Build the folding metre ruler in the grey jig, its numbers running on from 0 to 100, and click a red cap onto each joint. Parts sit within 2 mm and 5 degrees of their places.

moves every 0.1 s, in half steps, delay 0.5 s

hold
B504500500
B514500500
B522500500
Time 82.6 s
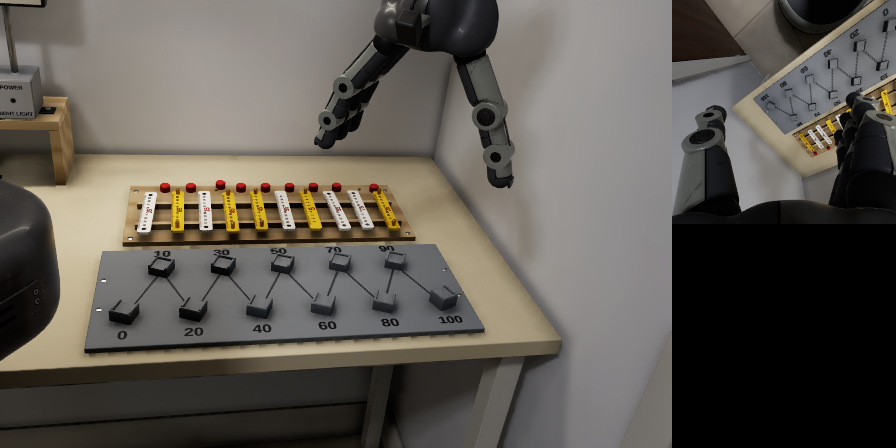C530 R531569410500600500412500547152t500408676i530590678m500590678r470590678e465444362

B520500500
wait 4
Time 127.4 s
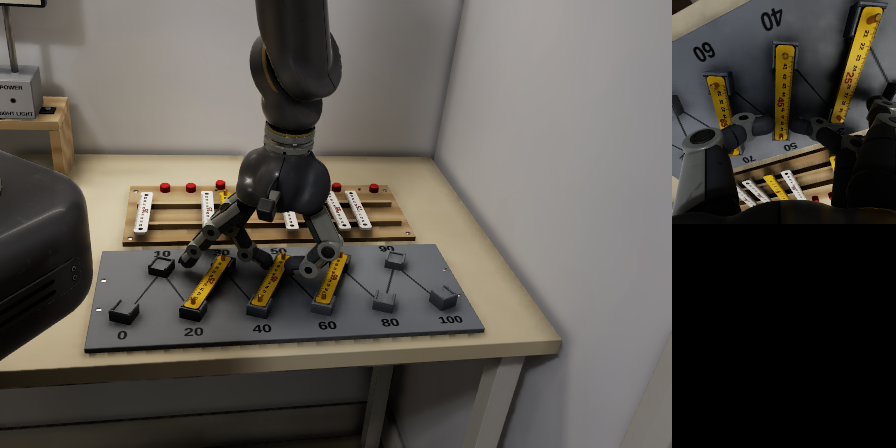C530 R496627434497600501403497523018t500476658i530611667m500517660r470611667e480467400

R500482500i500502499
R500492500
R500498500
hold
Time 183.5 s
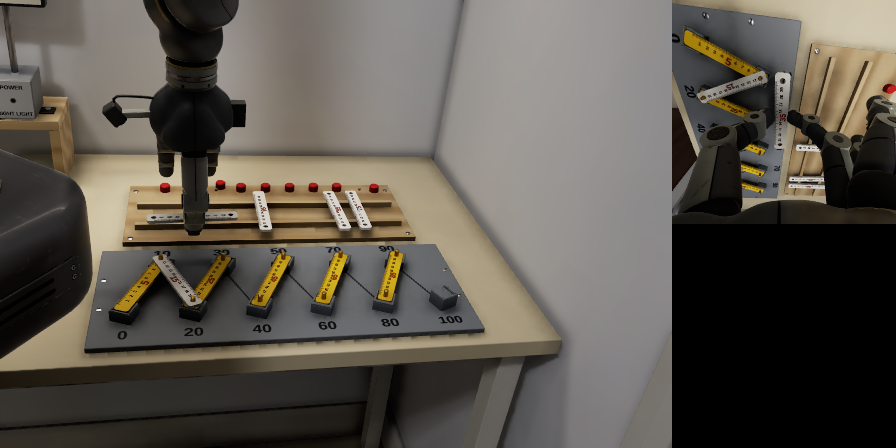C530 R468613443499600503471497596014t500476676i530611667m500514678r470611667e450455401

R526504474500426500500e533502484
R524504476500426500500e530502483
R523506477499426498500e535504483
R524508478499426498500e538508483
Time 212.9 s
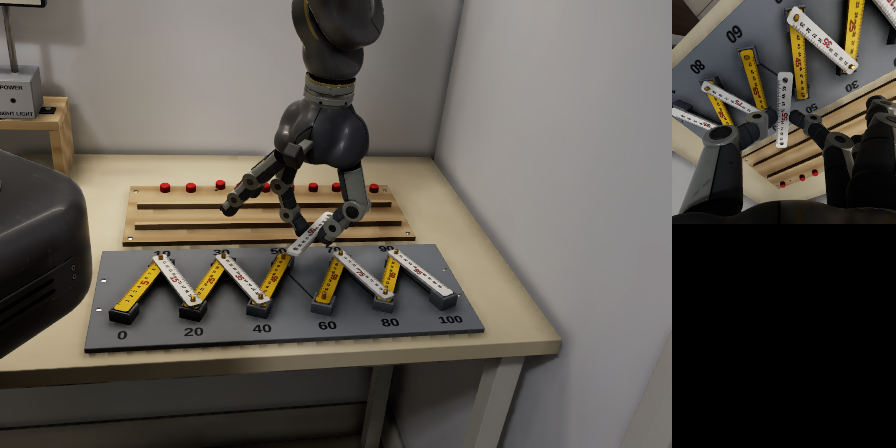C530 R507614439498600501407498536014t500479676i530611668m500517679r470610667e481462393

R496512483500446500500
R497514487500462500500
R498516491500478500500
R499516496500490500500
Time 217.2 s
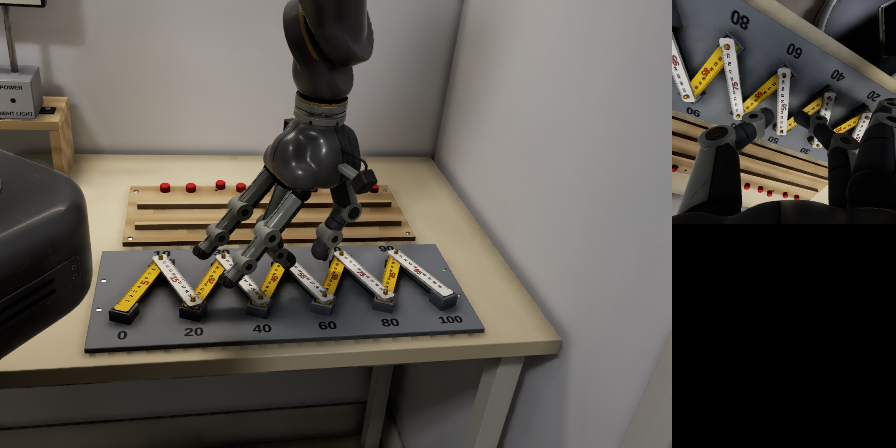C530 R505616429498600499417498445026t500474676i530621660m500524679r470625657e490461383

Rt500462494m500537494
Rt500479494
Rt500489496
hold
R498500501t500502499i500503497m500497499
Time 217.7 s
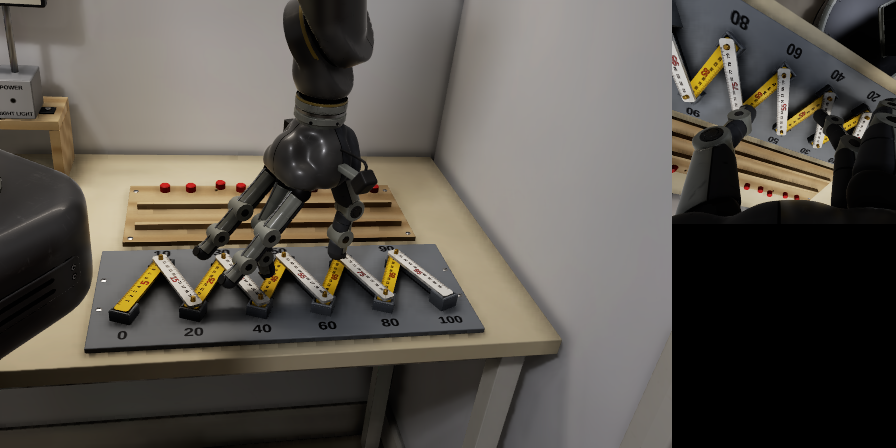C530 R505616429498600499417498445102t500438683i530621660m500563684r470625657e490461383

R490500510t500513499m500489499
R481502521500502500500
R468502533500510500500t500509498i500504496m500489499
R458502544500516500500t500507499m500489500
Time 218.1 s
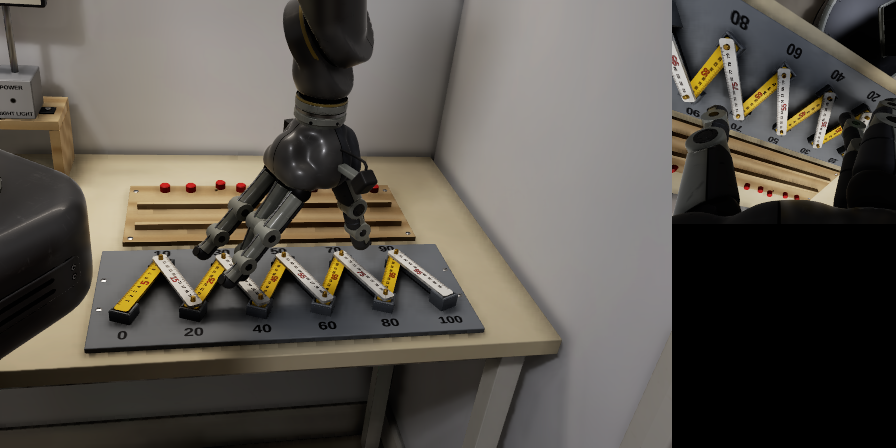C530 R505616429498600499417498445152t500408677i530621660m500590679r470625657e490461383

R452502551500524500500t500507500m500488500e464506544
R447504555500532500500t500507500m500488500
R445502559500540500500t500507500m500488500
R447502558500546500500t500507500m500488500
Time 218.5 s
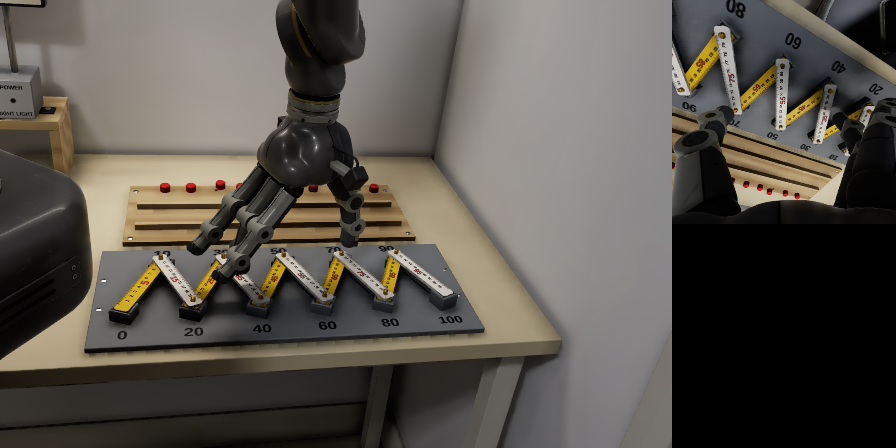C530 R502616432498600499416497446136t500419676i530620661m500579678r470625657e489462385

R445502556500550500500t500508500m500488500
R447502555500554500500t500509500m500488500
R450502553501556502500t500509500m500488494
R453502547501556502500t500510500m500488489
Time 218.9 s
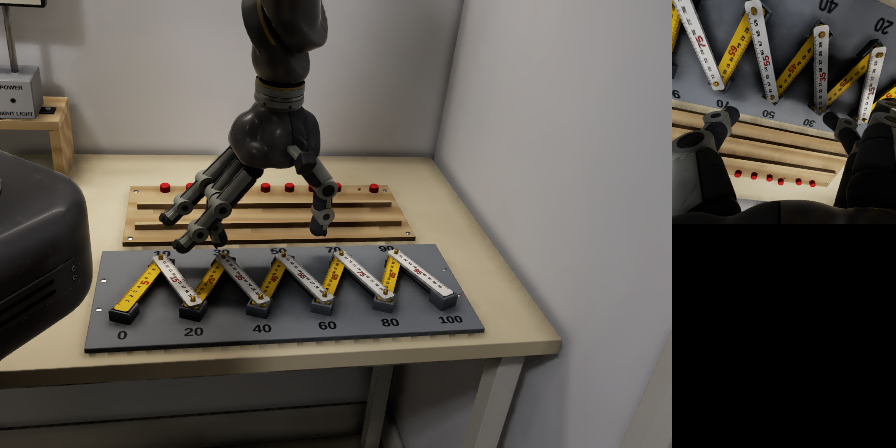C530 R489617445497600499405497470111t500428676i530620661m500562678r470625657e479463396

R457502545501554502500t500510500m500487484
R458502544500554500500t500510500m500489488
R463502540500556500500t500509499m500490494
R464502539501556502500t500511492m500491498
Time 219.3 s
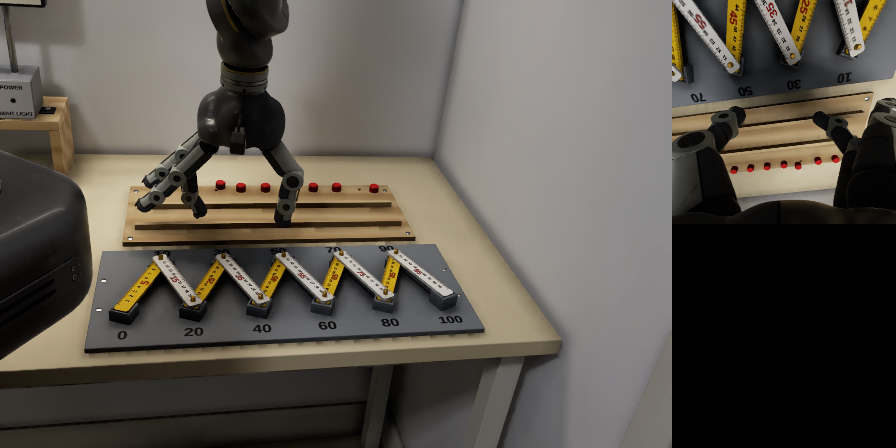C530 R477618458497600500401497511086t500437676i530620661m500546676r470625657e469465405

R466502535501554502500t500512487m500494499
R468502533502554499500t500512484m500494500
R468504531502556499500t500512488e445510521
R469502532500556500500t500509494m500498500e448510518
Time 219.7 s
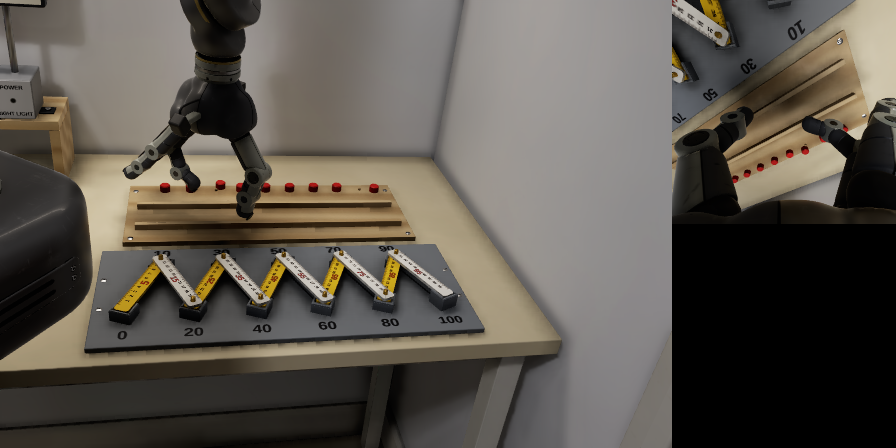C530 R469618466497600501412497547062t500447676i530620661m500532661r470625657e462467410

R472502530501554502500t500507498e454512516
R474504526503554500500t500505500e456512515
R475504523502556499500t500505501
R476502524500556500500t500504500i500504496m500498499
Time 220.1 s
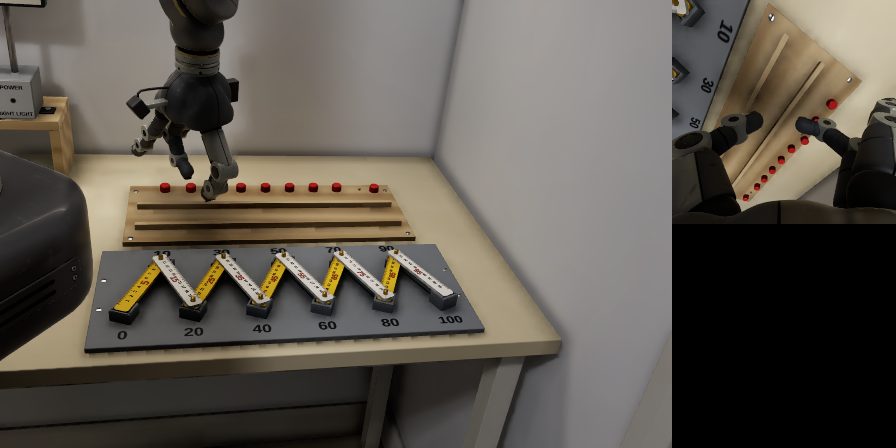C530 R462619474498600503440496580038t500463662i530620661m500524660r470625657e452469415

R477504523500554500500t500505499i500502498m500494497r500497503
R481508521502554499500t500501500i500505496m500499500r500499500
R482508519502556499500t500501501i500503497m500502501r500500499
R484510515502554499500t500500501i500505496r500502498
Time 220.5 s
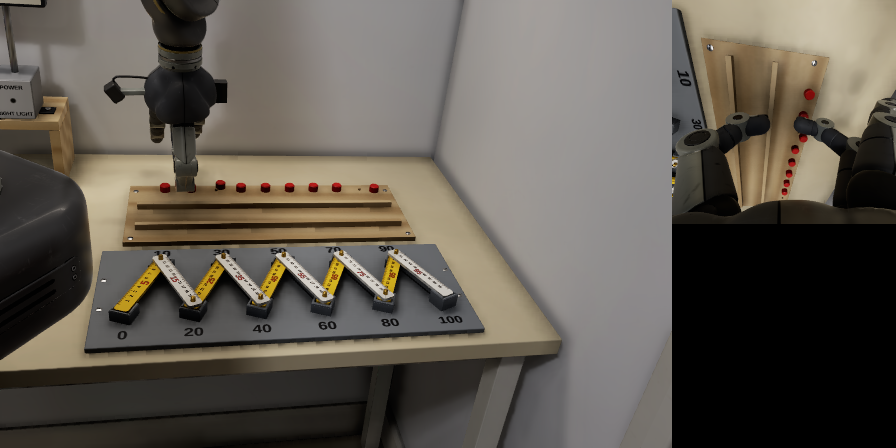C530 R456620480499600504479495598028t500471657i530620661m500523660r470625657e442472419

R489512512502546499500i500505496
R491514507501536502500i500505496
R495516507501520502500i500503497
R498518504500508500500
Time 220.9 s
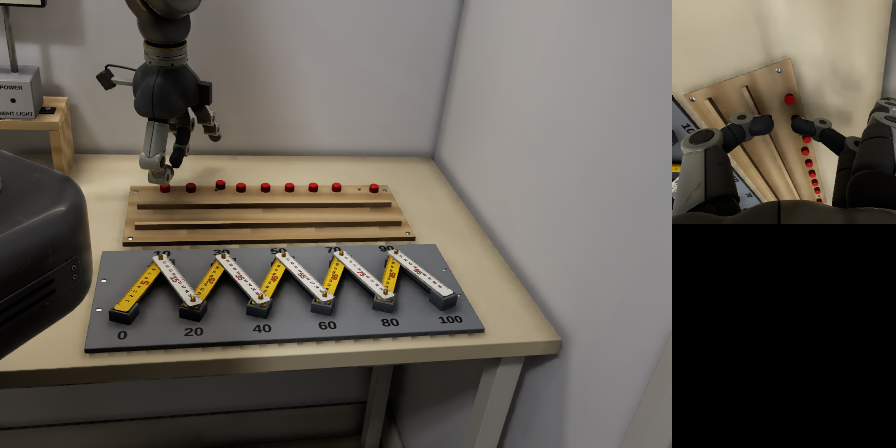C530 R451621485501600505522495597022t500475657i530620661m500520659r470622659e431475421

R500512500i500502498
R500504500
Ri500504496
hold
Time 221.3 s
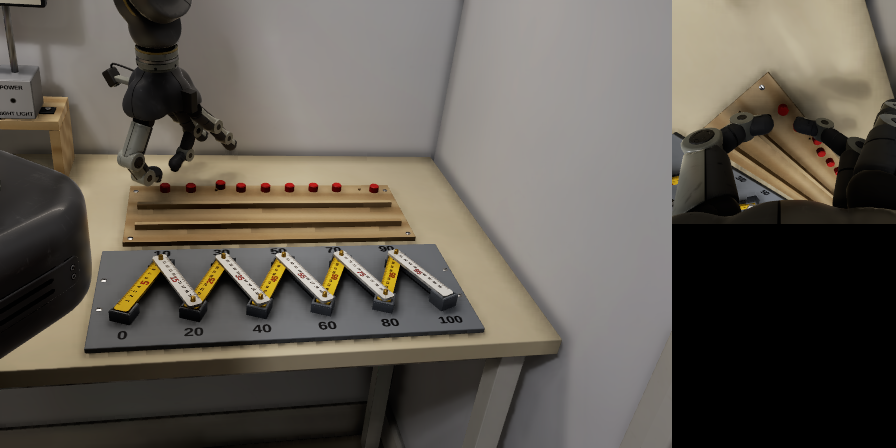C530 R449624488502600504553495585024t500475658i530624658m500522660r470625657e424480424

hold
R500508500i500503497
R500514500i500503497
R501516502
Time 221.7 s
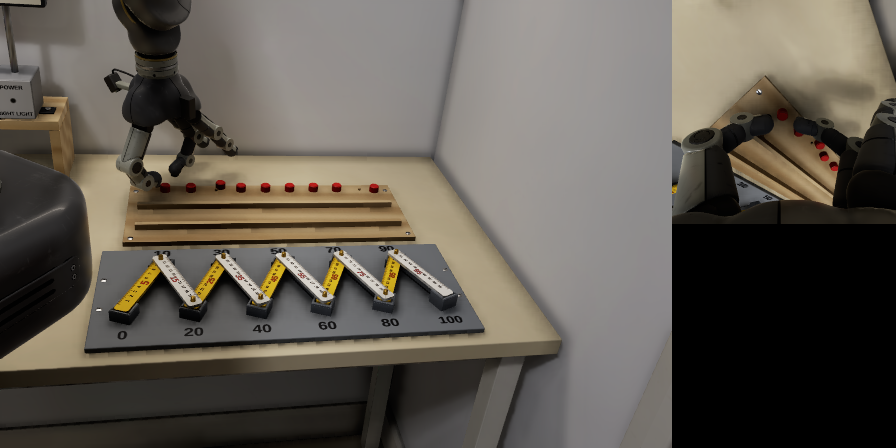C530 R449626488503600504554495584024t500475658i530622659m500522660r470625657e423482425

R500516500
R500514500
R500510500i500503497
hold
hold
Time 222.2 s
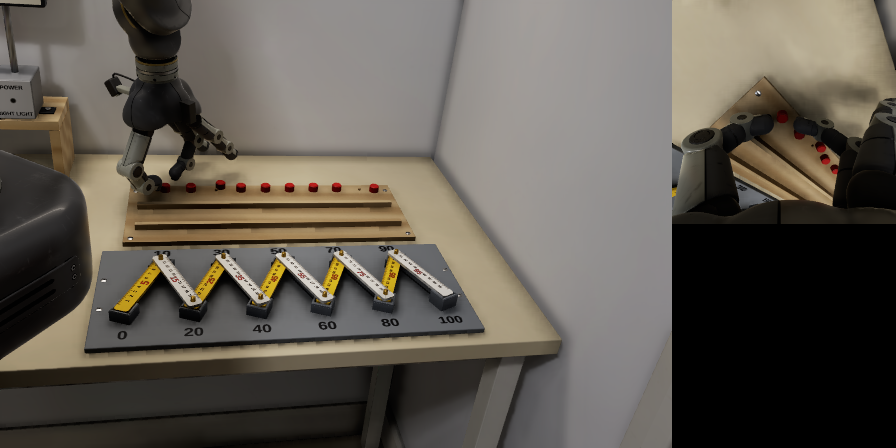C530 R449628488503600504554495584024t500475658i530621660m500522660r470625657e424483426

Rt500505500i500505496m500495500
hold
Rm500495500
Rt500503500m500495500
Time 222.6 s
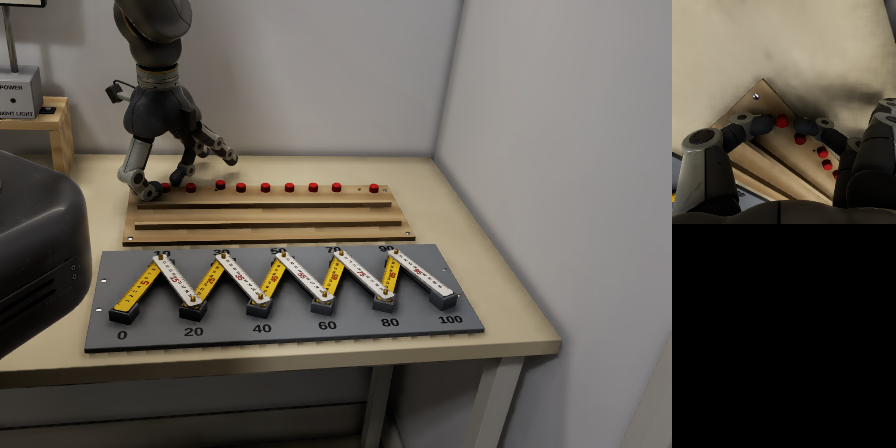C530 R449630488503600504554495584024t500475658i530620661m500522660r470625657e424485427

Rt500503500m500495500
Rt500498500m500499500
Rt500500499i500498502m500498498r500497503
Ri500495504r500493506
R500498500t500502500i500494505m500497499r500493506
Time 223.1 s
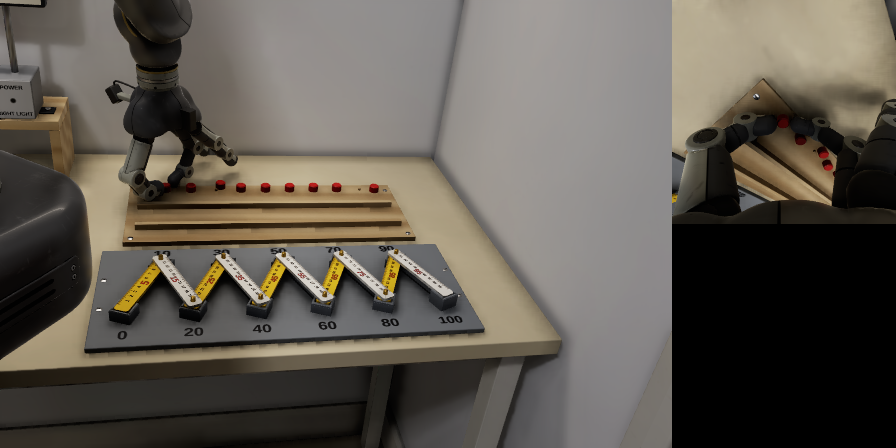C530 R449630488503600504554495584015t500479657i530624657m500518660r470625657e424485427

R500490500i500495504r500494505
R500480497i500493505r500495504
R500470497m500497499r500496503
R503462485t500502499i500494504
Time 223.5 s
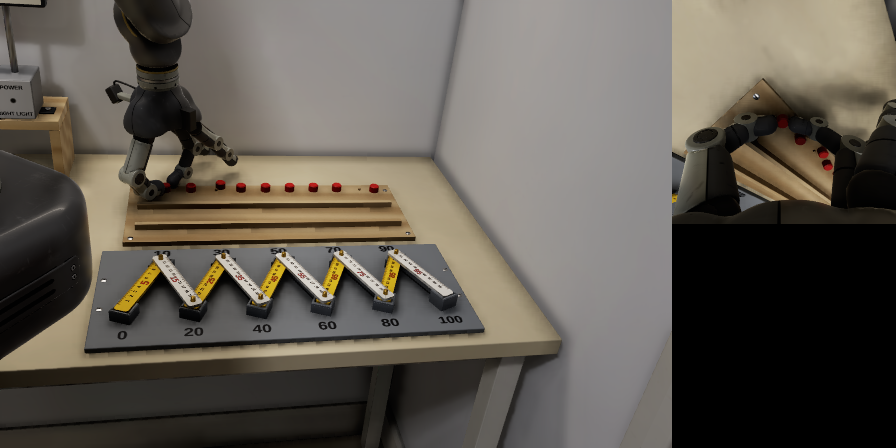C530 R449630488503600504554495584013t500479657i530625657m500516660r470624657e424485427

R508460458
R513464436500502500500i500497502r500498501
R516474421
R516486411r500498501
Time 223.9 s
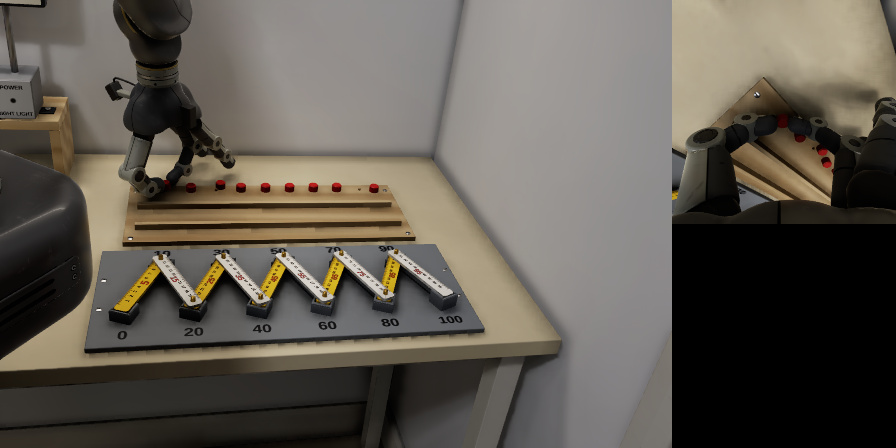C530 R449627488503600504554495584012t500480658i530616664m500515660r470616665e424482425

R516492408
R518496407
R518500407
R518502407
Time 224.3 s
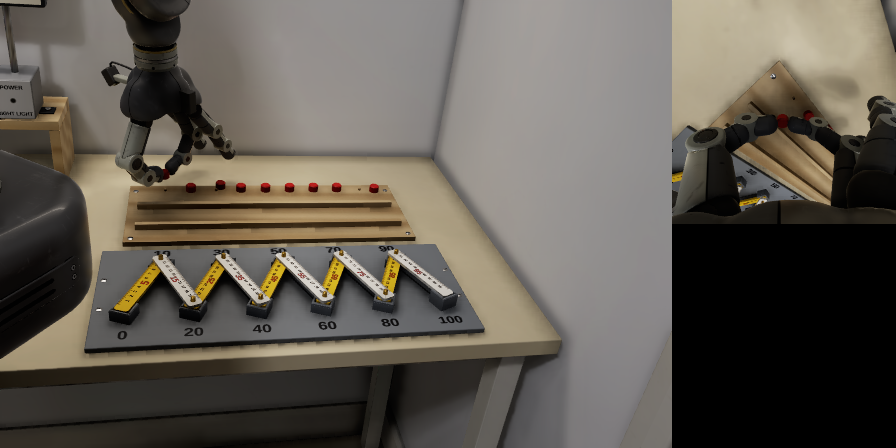C530 R451619477503600505554494584011t500480658i530611667m500515660r470613667e426471417

R518504407499502498500
R515508416
R512512432498502501500
R508516453
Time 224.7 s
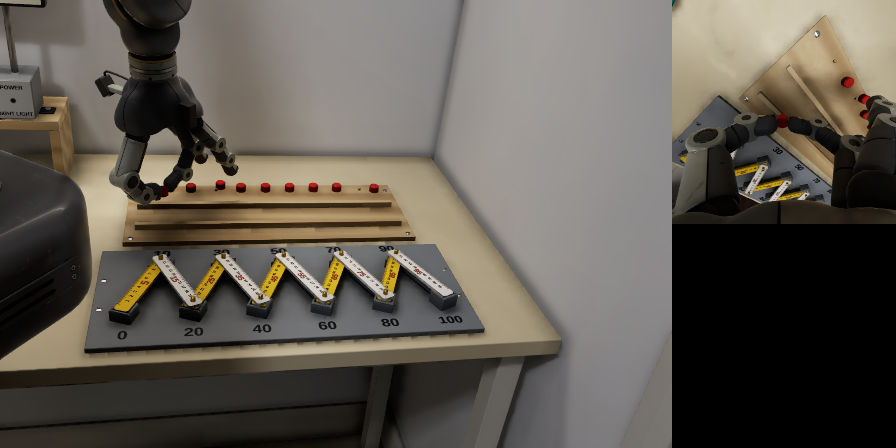C530 R454618457503600505554494584011t500480658i530611667m500515660r470611667e432461410

R506518472
R503514488
R501510494
hold
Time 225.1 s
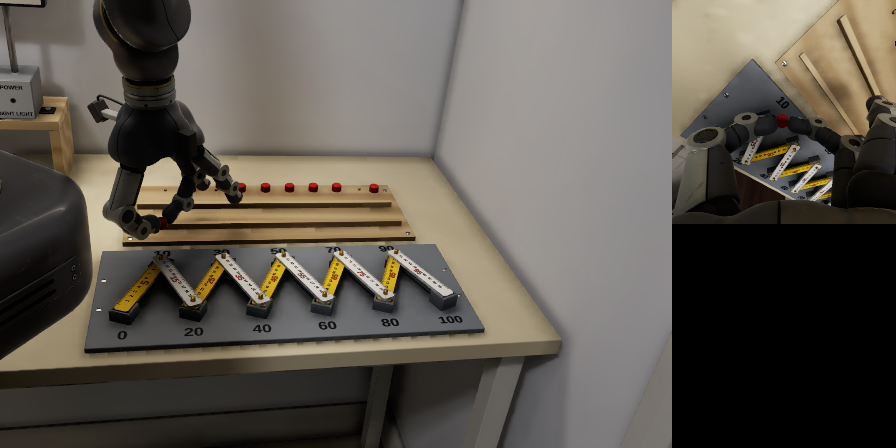C530 R458619440504600505555494583011t500480658i530611667m500515660r470611667e437457406

hold
hold
R498502501t500504499m500495498r500499501
R498506501t500506497i500495503m500491496r500495503
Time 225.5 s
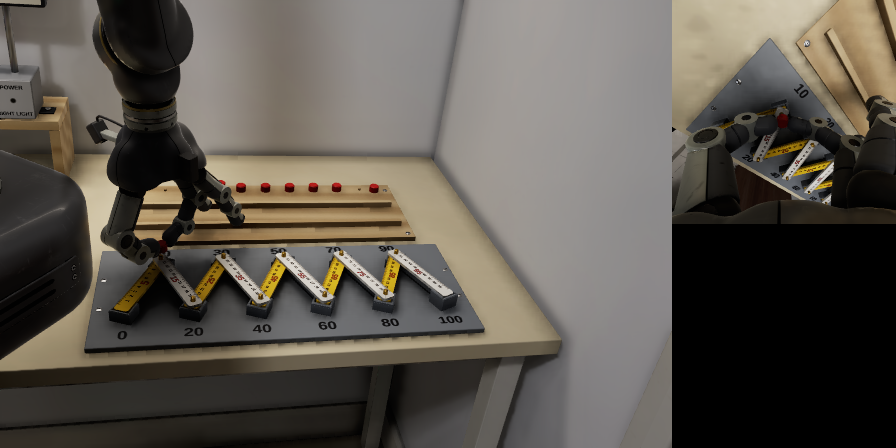C530 R459622432503600505556494583011t500480658i530611667m500515660r470611667e444458406

R498508501t500506497i500492505r500492505
R500508500t500506497i500492505m500491496r500492505
R500508500i500492505m500491496r500492505
R500508500t500506497i500493504r500493503
R500508500
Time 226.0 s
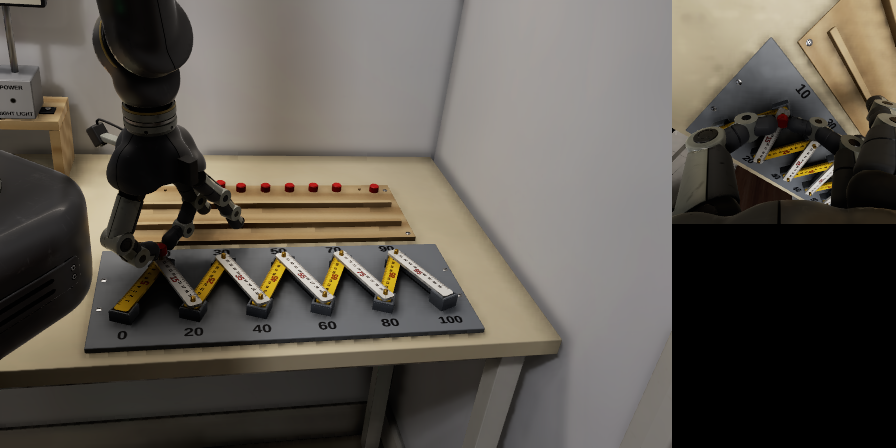C530 R459623432503600504556495583010t500480658i530610668m500514660r470611668e444459407

R500510500i500497501r500497501
R500510500i500498501r500497501
R500510500i500498501
R500510500
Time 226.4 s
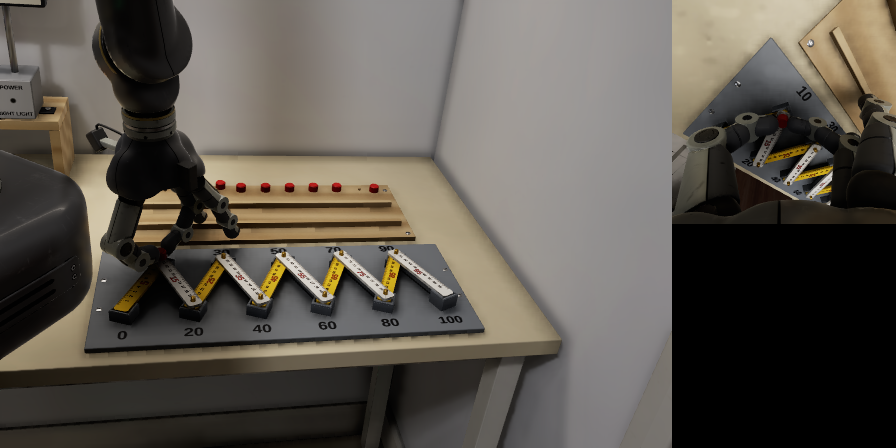C530 R459625432503600504556495583009t500481657i530602673m500514660r470602673e445460408

hold
hold
R500504500t500503499m500495498
R500500500t500500501m500499500
